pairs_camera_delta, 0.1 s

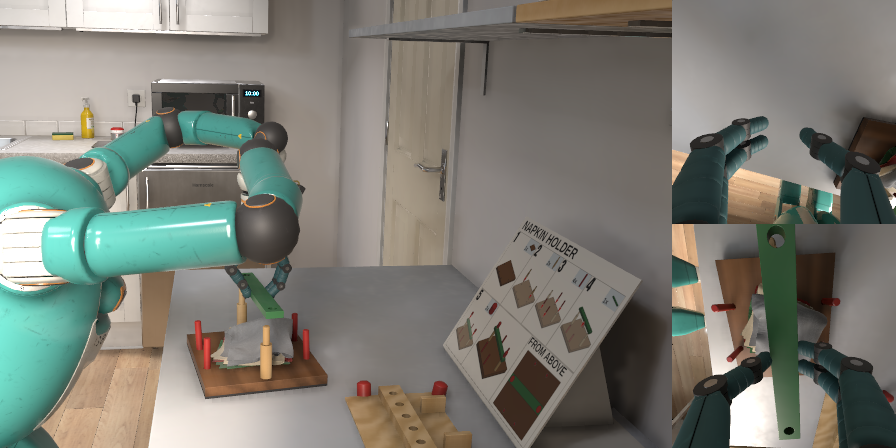R -139 116 1355, -2 98 22, 95 -5 30, 24, tips 0 -20 145, 12 21 146, -12 21 146. L -148 44 1680, -4 97 22, 44 21 -87, 34, tips 0 26 146, 12 -25 147, -12 -25 146. Base. Camera 559, 3 -98 -22

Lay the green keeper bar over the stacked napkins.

R: position x=-6 y=+2 z=+4 rotation rx=+0.1 ry=+0.0 rz=+0.0 grip=-15 thumb thumb_x=+0 thumb_y=+19 thumb_z=-7 index index_x=+0 index_y=-15 index_z=-5 middle middle_x=+0 middle_y=-14 middle_z=-5 | L: position x=+0 y=+0 z=+0 grip=+1 thumb thumb_x=+0 thumb_y=+0 thumb_z=+0 index index_x=+0 index_y=+0 index_z=+0 middle middle_x=+0 middle_y=+0 middle_z=+0
